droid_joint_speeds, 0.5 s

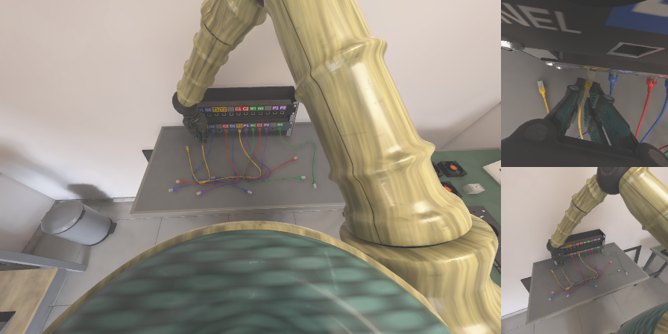R joints 127 -16 33 91 -52 -35 84, 745 191 79, 25 -4 -97, -18 -98 -1, 11. Torso joints 734. Base. Head -3 54. Camera 123 -4 673, 59 -3 -81, -5 -100 0

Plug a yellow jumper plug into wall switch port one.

[-0.14, 0.23, 0.17, -0.09, 0.06, -0.23, -0.51, 1.00, 0.000, 0.000, 0.000, 0.000, 0.00, 0.00]
